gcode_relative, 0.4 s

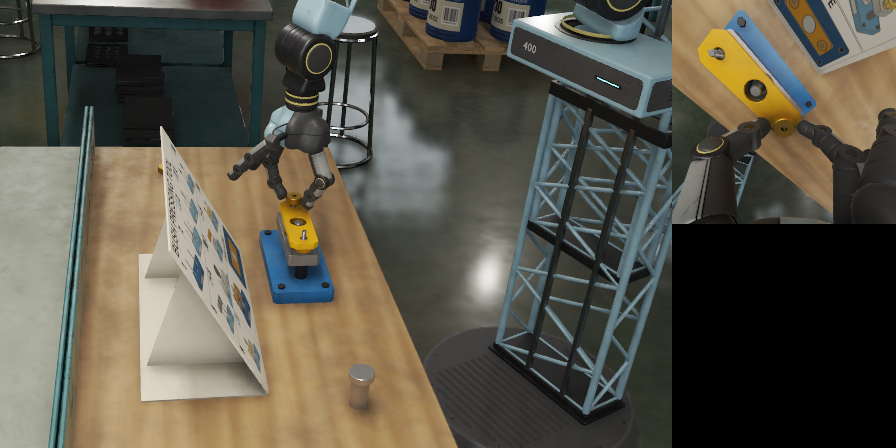R 680 -104 133, 0 0 -100, 40 -92 0, 36, tips 0 -30 176, 30 121 160, 0 29 178, -30 121 160. Camera 1528 1165 928, -52 -70 -49, -83 56 9

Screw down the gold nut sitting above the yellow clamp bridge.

G91 G1 X0.6 Y-0.1 Z0.3 A0.2 B0.0 C41.9 S35.9
M100 (index) 0.0 0.8 -0.9
M100 (ring) 0.0 1.0 -1.1
